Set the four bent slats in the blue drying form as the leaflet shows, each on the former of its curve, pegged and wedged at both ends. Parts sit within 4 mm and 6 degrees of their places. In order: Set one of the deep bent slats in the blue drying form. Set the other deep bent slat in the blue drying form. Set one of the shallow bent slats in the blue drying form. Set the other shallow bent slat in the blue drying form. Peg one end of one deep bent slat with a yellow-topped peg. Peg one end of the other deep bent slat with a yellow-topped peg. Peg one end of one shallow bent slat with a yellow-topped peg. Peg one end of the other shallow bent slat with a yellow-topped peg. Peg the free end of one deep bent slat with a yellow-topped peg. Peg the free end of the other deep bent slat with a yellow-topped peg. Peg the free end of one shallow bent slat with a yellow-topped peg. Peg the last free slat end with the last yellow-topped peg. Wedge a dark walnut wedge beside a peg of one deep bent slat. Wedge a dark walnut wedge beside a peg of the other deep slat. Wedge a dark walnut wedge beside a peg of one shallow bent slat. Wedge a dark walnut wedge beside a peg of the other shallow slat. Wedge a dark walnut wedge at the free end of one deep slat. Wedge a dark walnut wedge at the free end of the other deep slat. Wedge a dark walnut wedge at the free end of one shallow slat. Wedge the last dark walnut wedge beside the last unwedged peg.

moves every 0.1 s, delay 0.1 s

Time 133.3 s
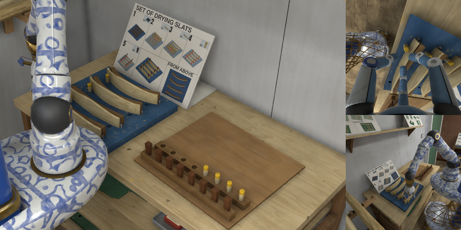C537 R393776655506600503579493561030t500477646i520511646m480511646e416654603

R548499471499503501500
R548500471499503500500
R548500471499503500500
R547500472499502501500
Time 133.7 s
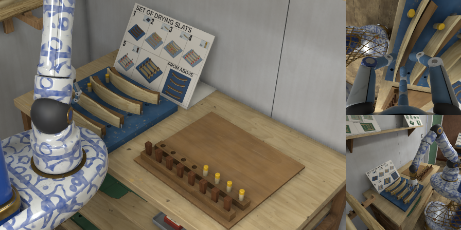C537 R410775644505600502581495558032t500476646i521512646m479512646e425647594

R548500472499502501500
R548500471499503500500e524493481
R548500471499503500500
R548500472499503500500
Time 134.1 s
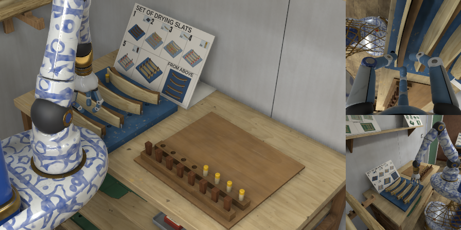C537 R430775632503600502583497555032t500476646i521512646m479512646e434643586

R548500471498503500500
R548500471499503500500
R548500471499503501500
R548500471
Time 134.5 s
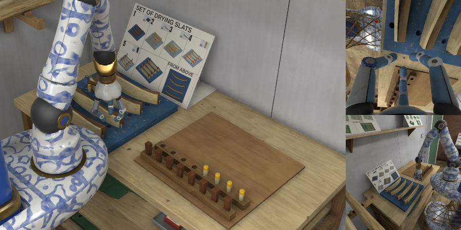C537 R452775617502600500586498551032t500476646i521512646m479512646e443642577

R548500472499502500500
R547500472499503500500
R547499471499503500500
R548499471499503500500
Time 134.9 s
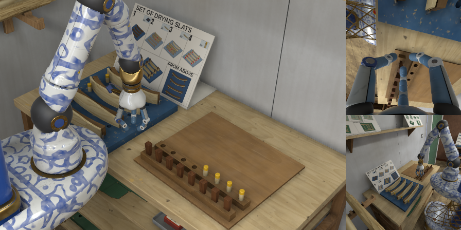C537 R472775605500600499588500548032t500476646i521512646m479512646e452642569

R548500471499503500500
R548500471499503501500
R548500471499503500500
R548500470499503500500e521510480
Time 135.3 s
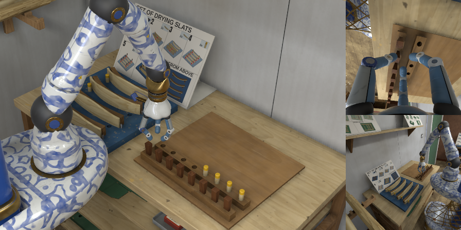C537 R489775594499600498590502544032t500476646i520512646m479512646e461645561

R547499471499502500500
R548499471499502500500
R546501472499503500500
R542510474500503500500
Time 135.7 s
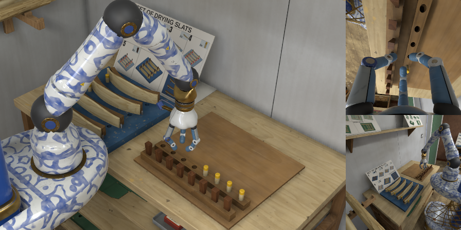C537 R511775580497600497591504541032t500476646i521512646m479512646e470649553

R536518477500502500500
R523521486
R509519495
R501511500
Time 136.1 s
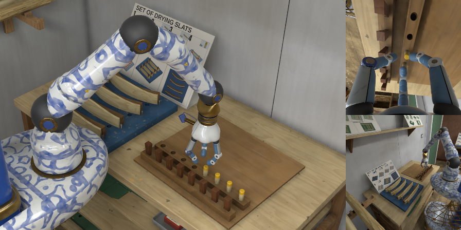C537 R526781570495600497592505538032t500476646i520512646m479512646e479658549

hold
R500500500500501500500
hold
hold
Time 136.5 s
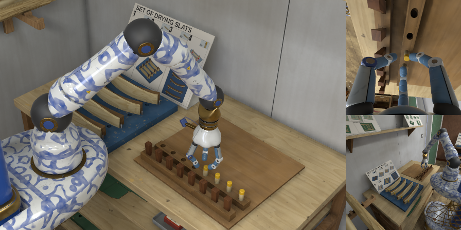C537 R526784570496600497592505538032t500476646i520512646m479512646e481659549

R499505500
R499511500
R499514501
R499512500
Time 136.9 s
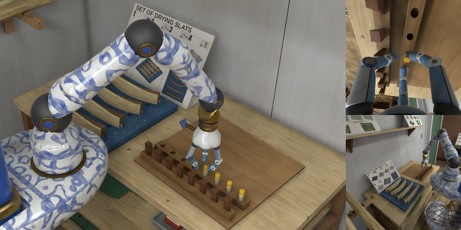C537 R526786570496600497593505537032t500476646i520512646m479512646e482661550

R499507500
hold
hold
R500500500t500502500i498499500m502499500
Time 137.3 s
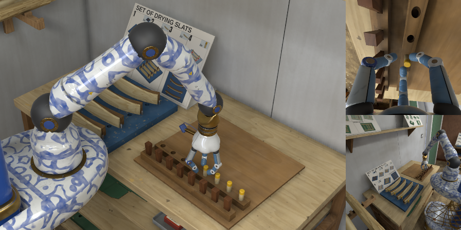C537 R526789570496600497593505537032t500476646i520512646m479512646e484663550

Rt500508500i493496500m507496500
Rt500502500i499500500m501500500
Rt500504499i494497498m506497498
Rt500503500i497499500m503499500
Ri497498501m503498501
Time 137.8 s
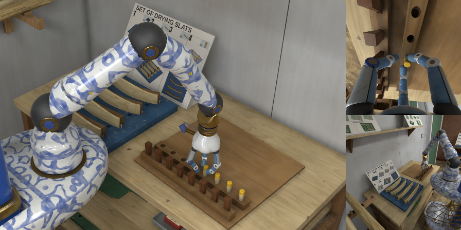C537 R526790570496600497593505537024t500480646i517510646m483510646e484663550

Rt500503501i498499501m502499501
Rt500500499i499499499m501499499
Rt500503498i495497497m505497497
Rt500503498i494497497m506497497
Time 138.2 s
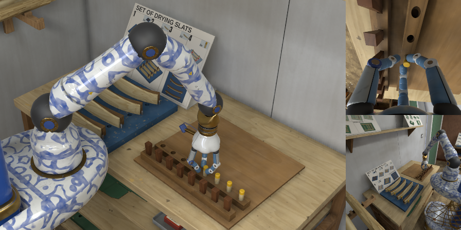C537 R526789570496600497593505537018t500484647i515508647m485509647e484663550

Rt500504499i493497497m506497497
hold
hold
hold
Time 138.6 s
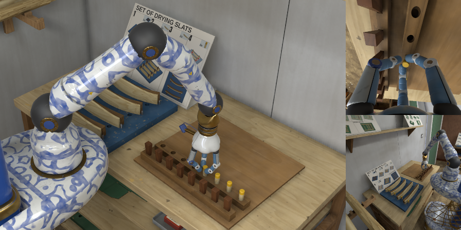C537 R526790570496600497593505537012t500488644i513506646m486506646e484663550

hold
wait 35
R500498500
R500492500
R500482500
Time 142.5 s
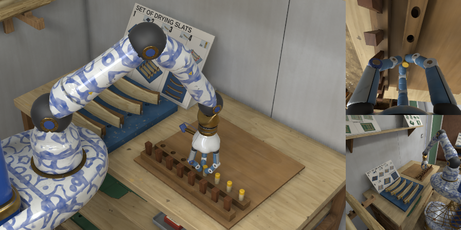C537 R526789570496600497593505537012t500488644i513506646m486506645e484662550

R500467500
R498456502m506499498
R491460516500496499500
R483472532500492499500
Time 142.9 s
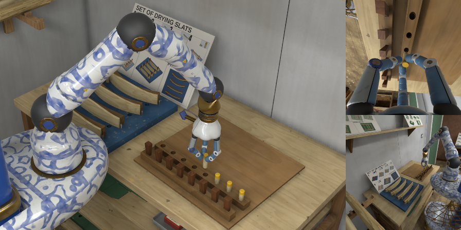C537 R525774571497600497593504538012t500488644i513506645m486506645e477655549

R478486543501490499500e488490513
R475495548501489499500e493496515
R475499549501488499500e495499519
R474500550502488500500
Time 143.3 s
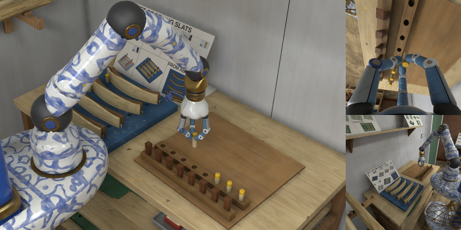C537 R516769589499600498586502551012t500488644i513506645m486506646e471650554

R474500550502489500500
R474500549502489499500
R474500550502488499500
R475499549502488499500
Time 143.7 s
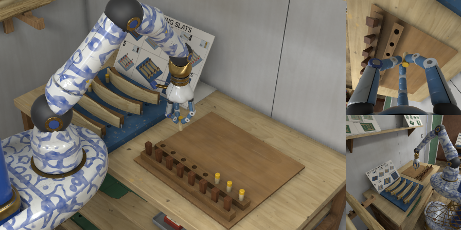C537 R506769611501600500576500565012t500488644i513505645m486506646e469650564

R475499549502488499500
R474499549502488499500
R474500549502489499500
R475500549502489499500
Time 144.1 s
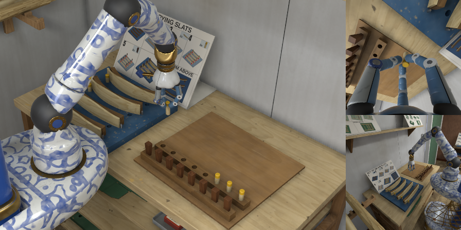C537 R497769629502600502565498576012t500488644i513505645m486506646e467653574

R475500549502488499500
R475499549502488498500e497514525
R474500549502489498500
R476503546502489499500
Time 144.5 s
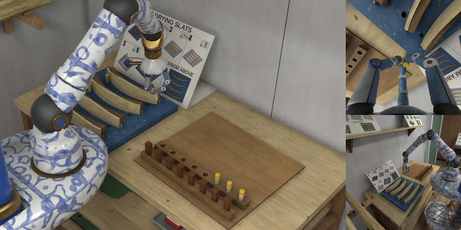C537 R485769653504600504549495587012t500488644i513505645m486506646e465658586

R481518537501491499500
R487531524501494499500
R494532512
R499523503
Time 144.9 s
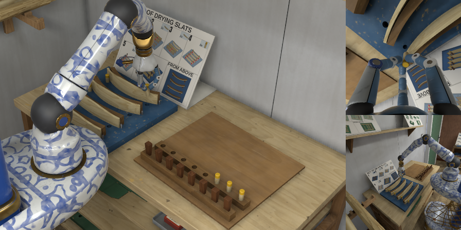C537 R479776666504600505539494592012t500488644i513505645m486506646e464667597

R500512500
hold
hold
hold
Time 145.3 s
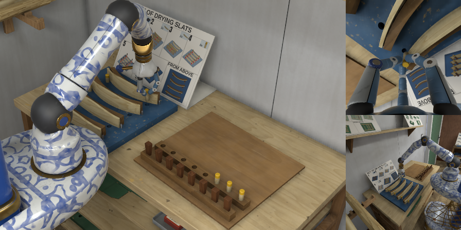C537 R478783667504600506538493592012t500488644i513505645m486506646e464671600

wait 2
R500503499499500501500
R500507498498500502500
R501509499497500502500
R500509499498500502500
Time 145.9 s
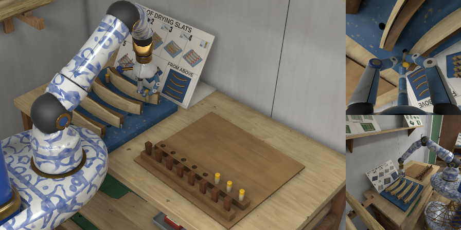C537 R478784667503600505539494592012t500488644i513505645m486506646e465672600

R500509499
R500507500
hold
R500501500
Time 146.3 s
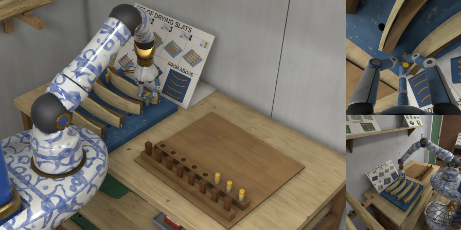C537 R478788667501600503539497592012t500488644i513505645m486506646e466675602

hold
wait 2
Ri495499498
Rt500498501i497500499m504500499
Rt500494501i501503500m500503500
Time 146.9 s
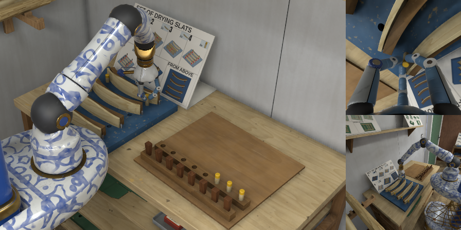C537 R478788667501600503539497592012t500488644i513505645m486506646e466675602

Rt500492502i504505501m497504501
Rm497504501
Ri503503501m497503501
R500499500
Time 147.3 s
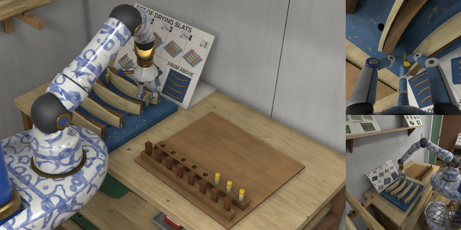C537 R478788667501600503539497592022t500481646i516509646m484509646e466675602

R500493500t500499500m499500500
R500485499
R501474496499501500500
R505467492499502500500t500497500i502501500m498501500
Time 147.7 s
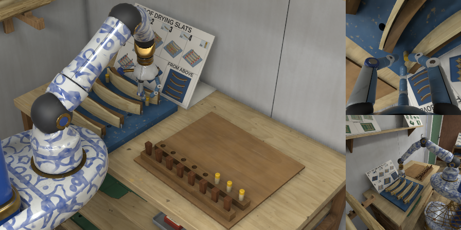C537 R478785667501600503539497592025t500480646i518510647m482510647e466673601

R514474476500505500500t500496500i503501500m497502500
R523487460500508500500t500497500
R527496451499510500500e510481469
R527499450499511500500
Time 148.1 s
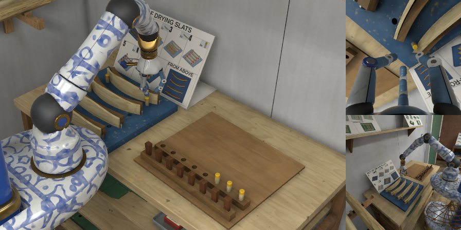C537 R484775657502600503545497589031t500476646i520511647m480511647e466664592

R527500450499511500500
R528500450499511501500
R528500451499511501500
R528500450499511500500
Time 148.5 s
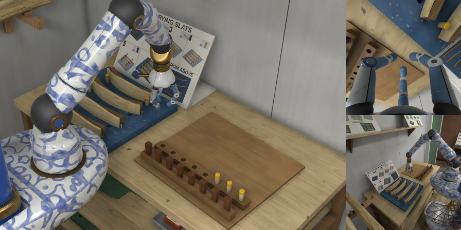C537 R493775638502600502557497582032t500476646i521512647m479512647e469658579

R528500450499511500500
R528500451499510500500
R528500451499510500500
R527500450499511500500
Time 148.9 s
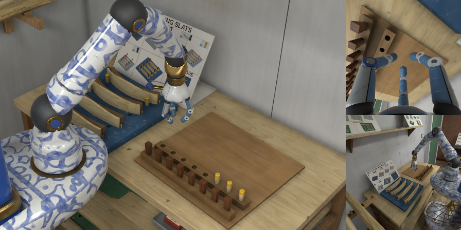C537 R506775614502600501571498570032t500476646i521512647m479512647e471654568

R528500450499511500500e507499472
R528500450499511500500
R528500450500511500500
R528499450500511500500
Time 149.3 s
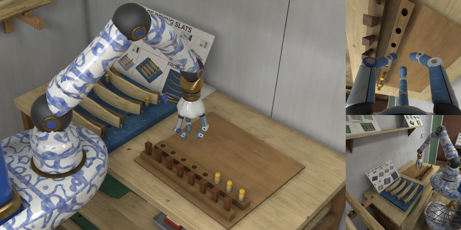C537 R516775596501600500580499560032t500476646i521512647m479512647e474653557

R528500450499510500500
R527502451499510500500
R524510455499510500500
R521517462499509499500
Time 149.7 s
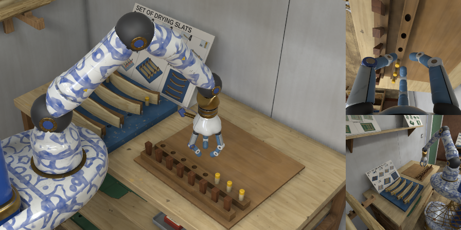C537 R527775574501600500588499547032t500476646i521512647m479512647e477655547

R513521477
R505519491500502499500
R501512498
R500504500500500500500
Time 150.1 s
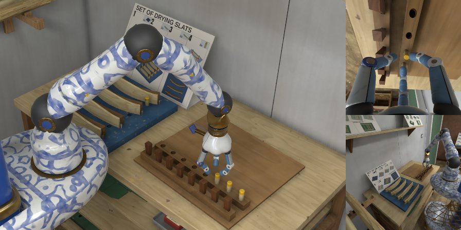C537 R535783561501600499593499537032t500476646i521512647m479512647e482660543

hold
hold
hold
R500505501
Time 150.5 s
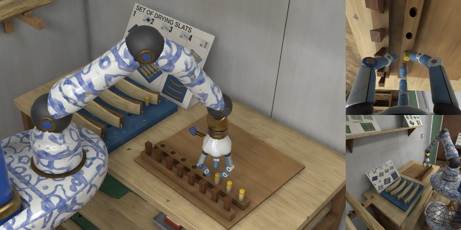C537 R535784561501600499593499537032t500476646i521512647m479512647e482661543

R500511501
R500513501500499499500
R499512501
R499507500
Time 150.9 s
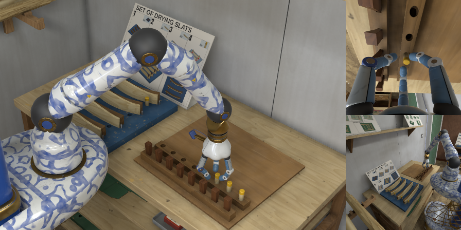C537 R535788561502600499592499538032t500476646i521512647m479512647e484663544

hold
hold
R500500500t500503500i497499500m503499500
Rt500508500i495498500m505497500
Rt500505500
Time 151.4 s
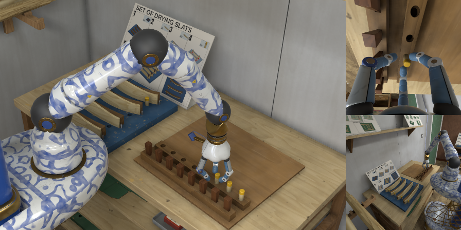C537 R534789561502600499592498538032t500476646i521512647m479512647e485664544

Rt500505500i495497500m505497500
Rt500504500i495497500m505497500
Rt500502499i497498498m503498498
Rt500505498i493496496m507496496
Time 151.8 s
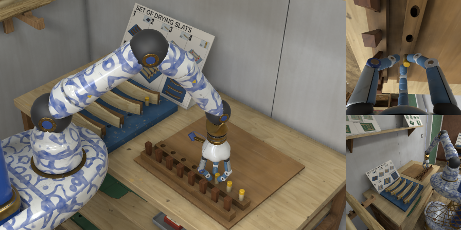C537 R535790561502600499592498538019t500483647i515509647m484509647e485664544

Rt500504498
Ri493497497m507497497
Rt500502499
hold
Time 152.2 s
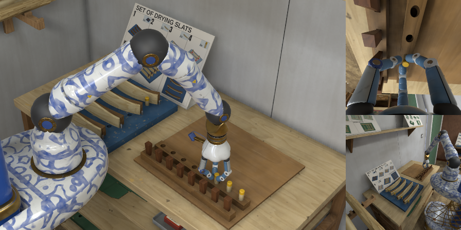C537 R535790561502600499592498538012t500488645i514506646m486506645e485664544

hold
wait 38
R500499500
R500492500
R500483500
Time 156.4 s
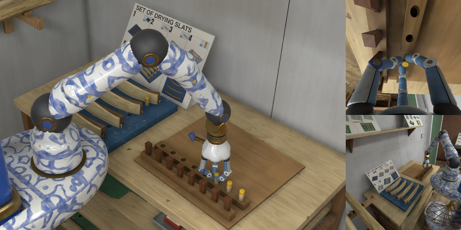C537 R535789561502600499592498538011t500489644i514506646m486505645e485664544

R500469499
R498458502500499500500
R489459513501497500500e477477498
R479470524501494500500e478479503
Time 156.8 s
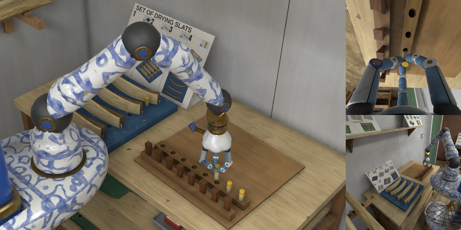C537 R534778562502600499592498538011t500489644i514505646m486505645e479657543

R472484534501491500500e482484510
R467494540501490500500e485488515
R465499542501489499500e487490516
R465500541501489499500
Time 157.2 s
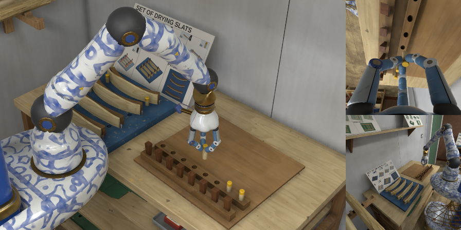C537 R525769572503600501588497547011t500489644i514505646m486505645e471650547

R465500541501489500500
R465500541501489500500
R464500541502490499500
R464500541502490499500
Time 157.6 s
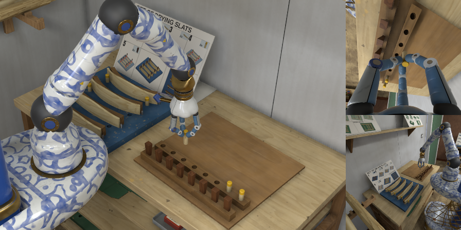C537 R509769592504600503578495562011t500489644i514505646m486505645e466646555

R465500541501489500500
R465500541501489500500
R465499541502490499500
R465499541502490499500
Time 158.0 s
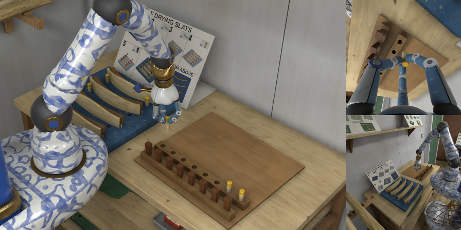C537 R495769610505600505568493573011t500489644i514505646m486505645e461645563

R465500540502489500500
R465500541501489500500e496505519
R465500541501489499500
R465500540502490499500
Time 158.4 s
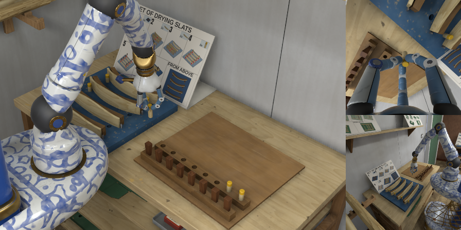C537 R482769625506600508557491582011t500489644i514505646m486505645e458646572

R465501541502490500500
R467505538502490500500
R476520528501492500500
R486534516501495500500
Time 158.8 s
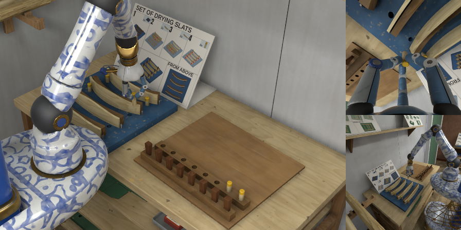C537 R466770645505599510542489590011t500489644i514505646m486505645e455649583

R494533507
R498523502
R499511499
hold
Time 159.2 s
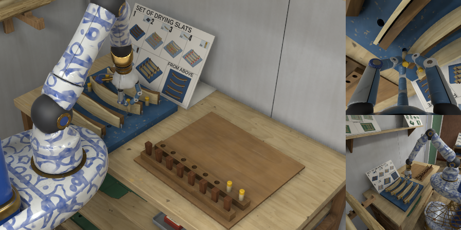C537 R462783650505599511538488592011t500489644i514505646m486505645e456656592

hold
hold
R501500500
hold
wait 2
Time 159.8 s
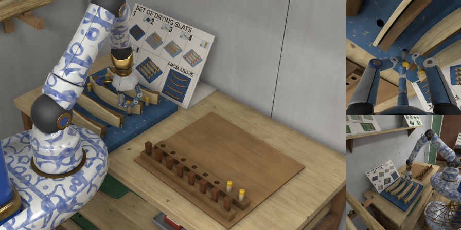C537 R462784649505599511538488592011t500489644i514505646m486505645e456657593

R500503501
R501506502
R501507502500501500500
R501507501
R500507501
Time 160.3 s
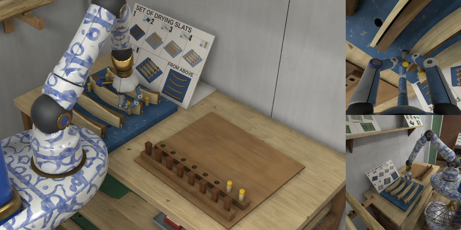C537 R463786650505599511539488591011t500489644i514505646m486505645e456658594

R500506501
hold
hold
hold
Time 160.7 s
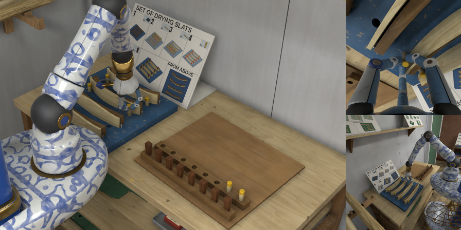C537 R463788650505599511539488591011t500489644i514505646m486505645e456660596

Rt500499500i494499498m505500498
Rt500496501i498502499m502502499
Rt500492503i502504501m498504501
Rt500492502i504505501m497505501
Ri504504501m497504501
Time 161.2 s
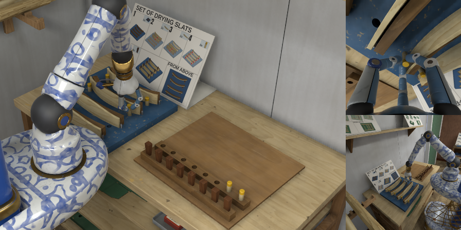C537 R463788650505599511539488591015t500485645i515507646m485507646e456660596

hold
R500497500t500499500i501501500
R500490500m499500500
R501480499
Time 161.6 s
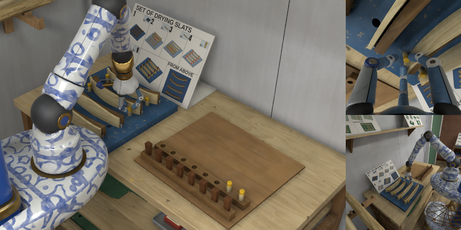C537 R463788650505599511539488591025t500480646i518511647m482511647e456659596

R502469497
R511470487499502500500t500496500i503501500m497501500
R523480473498506501500e509486472
R532491463498509502500e514490471
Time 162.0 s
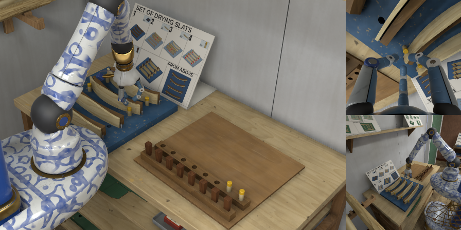C537 R464777648506599511540488591026t500479646i518511647m482511647e455653588

R536497459498510502500m499501500e514493472
R537499459498510501500
R537500458498509501500
R537500458498509501500
